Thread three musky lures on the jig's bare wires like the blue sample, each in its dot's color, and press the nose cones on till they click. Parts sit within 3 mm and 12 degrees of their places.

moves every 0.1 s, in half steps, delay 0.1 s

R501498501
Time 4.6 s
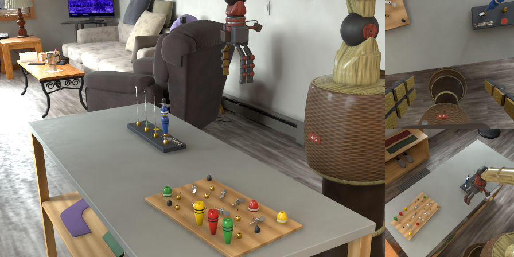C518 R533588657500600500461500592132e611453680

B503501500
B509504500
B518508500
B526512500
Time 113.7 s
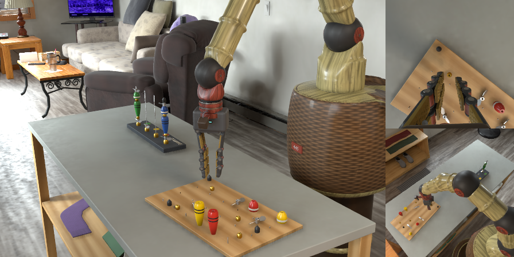C518 R509635575500600501597500475023e562486618

hold
hold
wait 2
R501496504
R500496506
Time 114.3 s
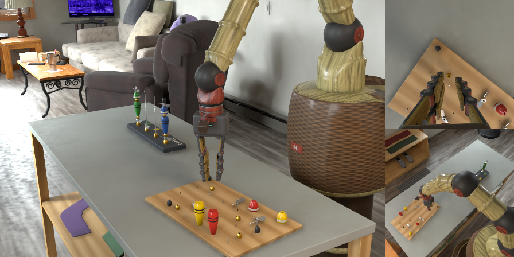C518 R509637575500600500597500474024e561488617

hold
hold
R500498503
hold
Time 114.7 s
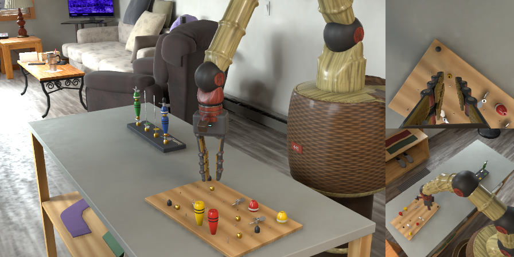C518 R508637576500600500597500474023e561487618

R500500503
R501516504
R503532503
R503536503
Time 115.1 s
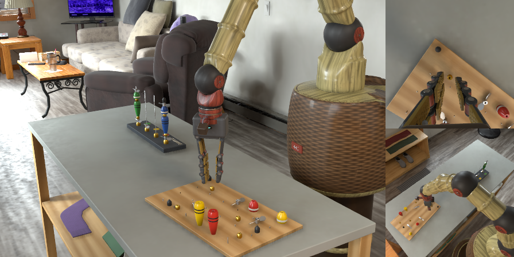C518 R509640576500600500597500474023e560489617

R501528501
R501514501
hold
R501496504
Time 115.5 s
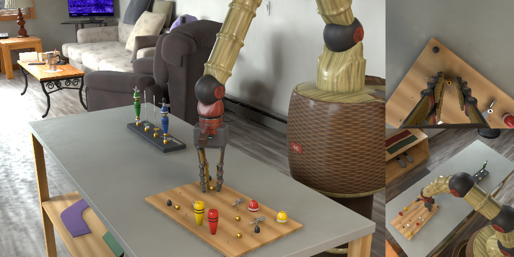C518 R508646575500600500597500474023e558493615

R501496504500500500476
hold
hold
hold
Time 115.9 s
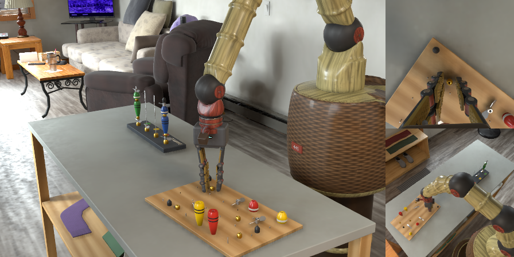C518 R508646576500600500597500474024e558493615

hold
hold
hold
hold
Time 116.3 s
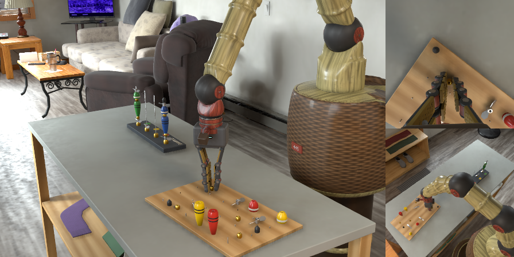C518 R508646576500600500597500474010e558493615

hold
hold
R500474503
R500446506500496500500
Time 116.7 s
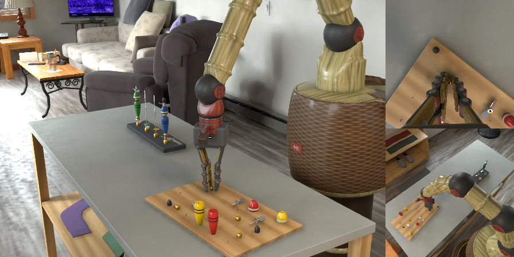C518 R509645576500600500597500474009e558493615

R494418514500490500500
R492406528500486500500
R482404547500484500500
R475412562501484499500
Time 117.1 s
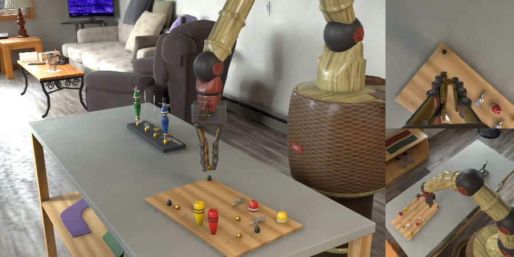C518 R507628580499600499598501482009e563483621

R468424575501482499500
R464436585501482499500
R462446592501482499500
R461454596501482499500
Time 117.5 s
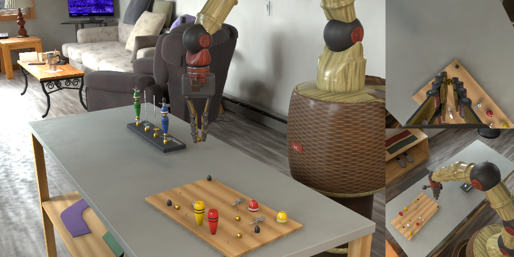C518 R500613596500600499600500495009e566473633

R460460598503484500500
R458466599501484501500
R458470602501482501500
R457474604503482500500
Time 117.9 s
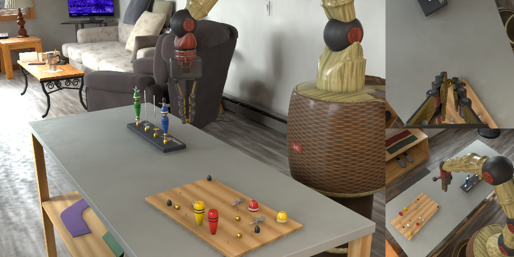C518 R491605617500600499600500508009e566469644

R457478604503482500500
R458482602501482499500
R458482602500482500500
R457482604501482501500
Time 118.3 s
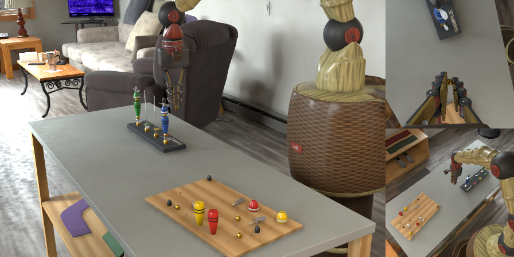C518 R481601638501600499598500521009e563468654

R457486604501484501500
R458488602501484501500
R458488602501482501500
R458488602501482501500
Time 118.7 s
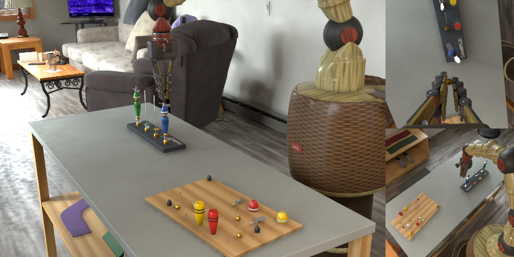C518 R472599661500600499594500534009e559470664

R460488601503482500500
R458490599503484500500
R458490599501484501500
R460492598501482501500
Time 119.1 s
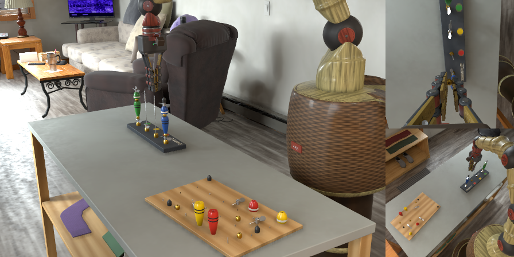C518 R462597683501600499589500546009e553474673

R461494596501482501500
R464498591501484501500
R469504577501488501500
R476508561503490503500
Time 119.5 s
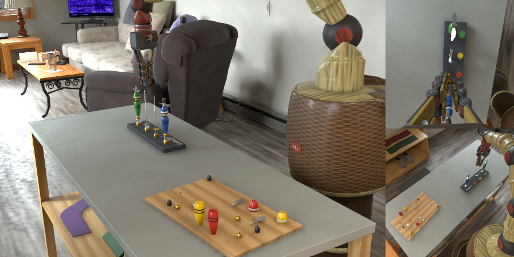C518 R453597704501600499583500556009e546481683

R488512538
R493510518501498501500
R499504507
R501500501
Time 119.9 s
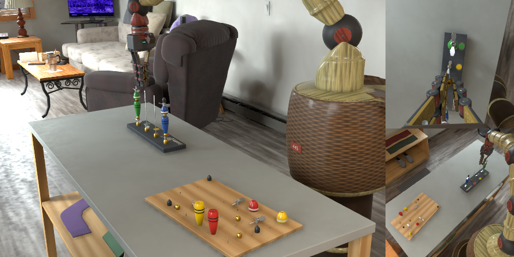C518 R450600711500600500580500560009e542486688

hold
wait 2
Re490500501
hold
hold
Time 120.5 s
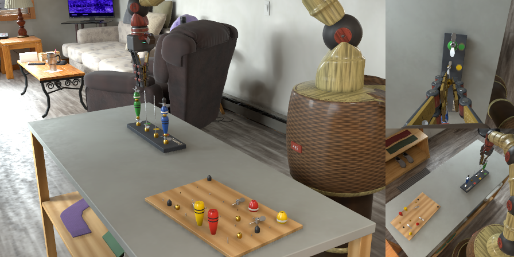C518 R450600711500600500580500559009e542486688

R506498497
R506502494
R507504493
R507504493
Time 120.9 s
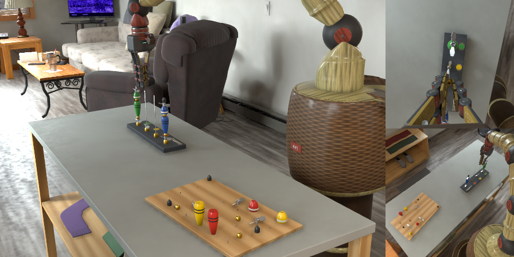C518 R450600711500600500580500559009e542485688

R506504494
R504506496
R504508499
R504508499
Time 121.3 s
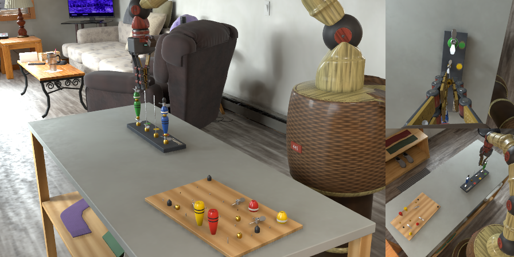C518 R450602710500600500580500559009e542486688

R504508499
hold
R503506500
R500490500
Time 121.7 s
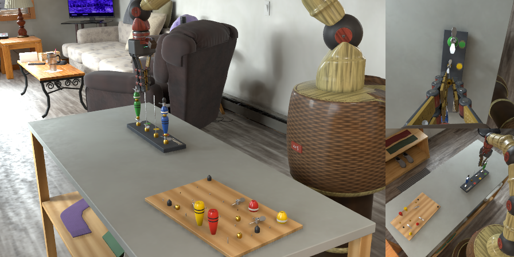C518 R451604710500600500580500559009e541487688

hold
hold
hold
hold
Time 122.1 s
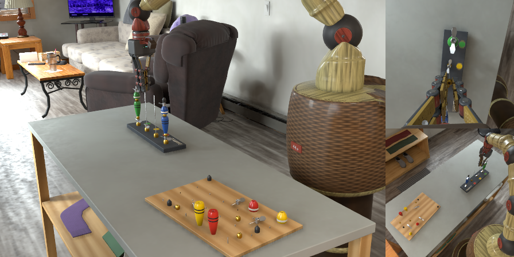C518 R451604710500600500580500559009e541486688

hold
R501496501
R503500500
R503502500
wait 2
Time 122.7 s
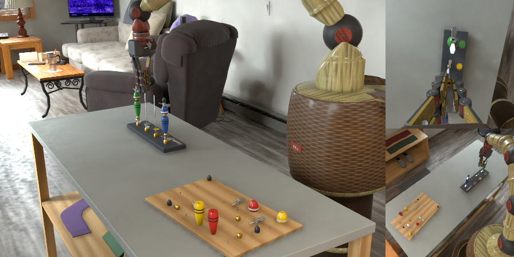C518 R451604710500600500580500559009e541487688

hold
R503518500
R503540500
R503560500
R503566500
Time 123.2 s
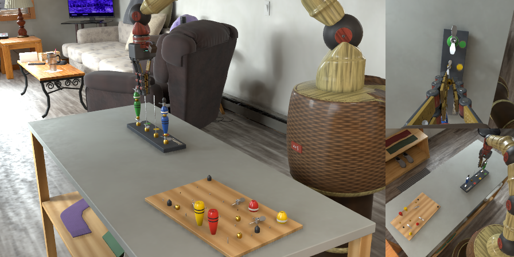C518 R451609710500600500581500559009e540489688

R503570500
R503568500
R503564500
R504558499
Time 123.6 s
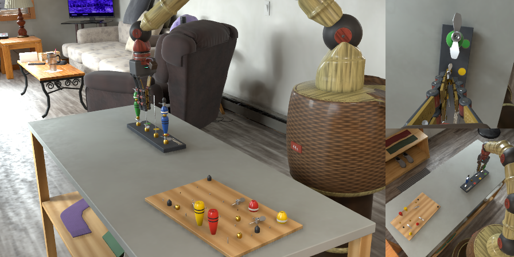C518 R451625710501600500580500559009e535497689

R504544499
R503530500499500501512
R504514499
hold
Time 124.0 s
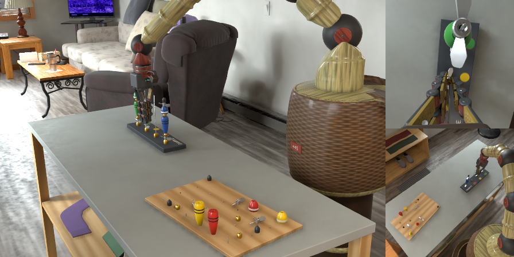C518 R451635710500600500580500559009e532503690

hold
hold
hold
R501496499
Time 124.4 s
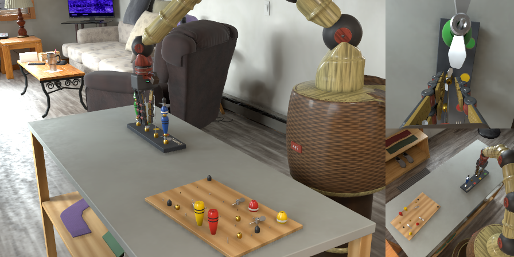C518 R451636710500600500580500559021e532503690

hold
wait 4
R504496496
hold
hold
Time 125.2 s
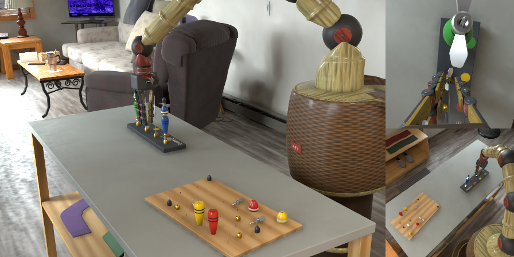C518 R451636709500600500580500559021e532503690

R504496499
hold
R503494500
R503476500
R501452499
R501422499
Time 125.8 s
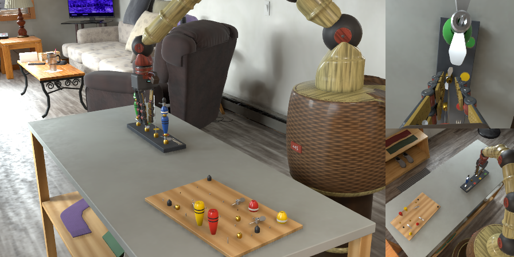C518 R451635709500600500580500559021e533502690

R504404499
R503394500
R501392499501500499516
R501400496
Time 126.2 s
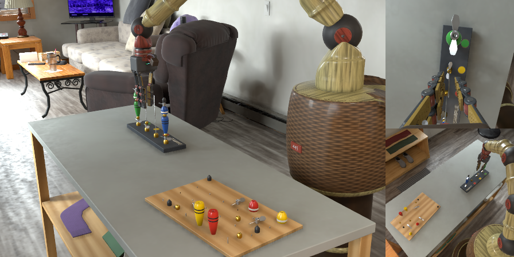C518 R451616709499600500580501559021e539491688

R506416486
R512438459499500499500
R519456429
R526474408
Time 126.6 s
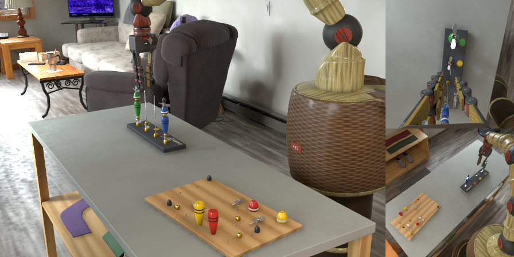C518 R452599705499600500580500559027e545482685

R529484399
R529492397
R529500397
R529504397
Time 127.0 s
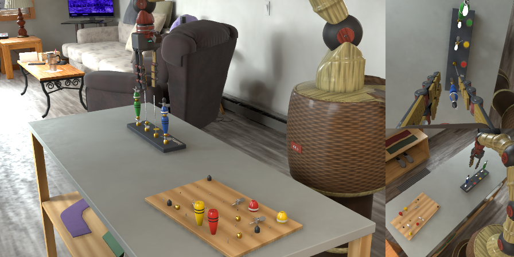C518 R458595684499600501581500559037e550476675

R529504397
R530506398
R530508398
R529510397
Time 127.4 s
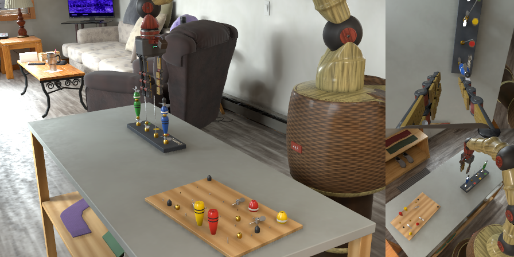C518 R463597662500600501581500559037e553473665

R529512397
R529512397
R528512398
R529514399
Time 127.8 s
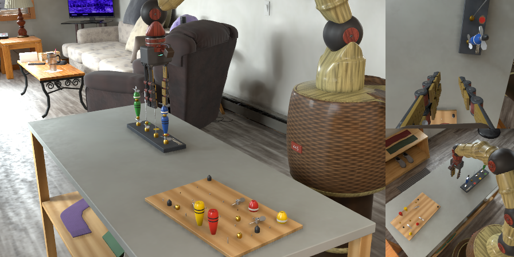C518 R469600640500600501581500559037e555473655

R529516399
R529514399
R529514399
R528516401
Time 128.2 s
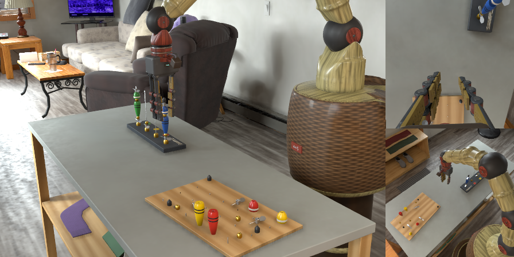C518 R475604617500600501581500559037e556475645

R528516401
R528516401
R528516401
R528518401
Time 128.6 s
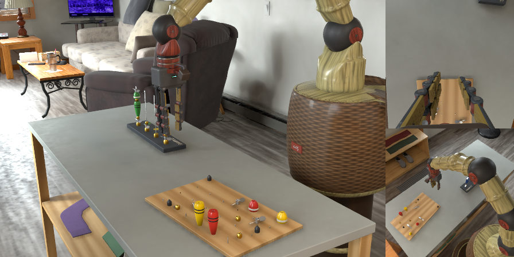C518 R481608595500600501581500559037e557478633

R526516402
R528518404
R528518404
R528518404
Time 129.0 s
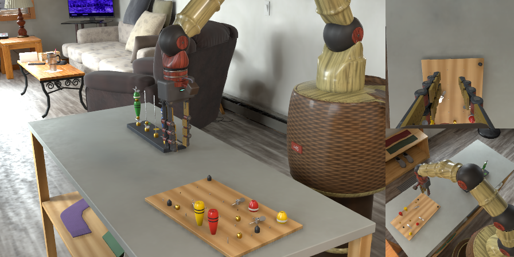C518 R486613573500600501581500559037e558484622

R526518402
R526520402
R528522404
R528524406
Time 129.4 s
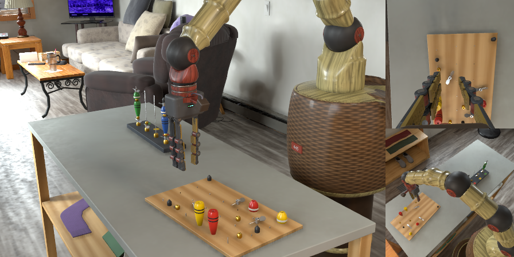C518 R492618551500600501581500559037e558491609

R525524412
R521522428
R517520446
R511516466
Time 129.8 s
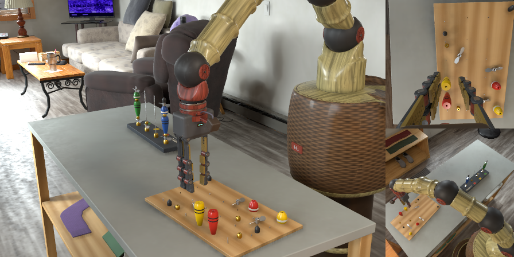C518 R497624532500600501580499559037e559501598

R506514480
R504508493
hold
hold
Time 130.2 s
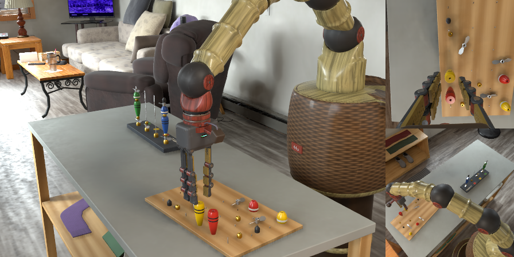C518 R499628526500600500580500559037e559506595

hold
hold
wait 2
R500496506
hold
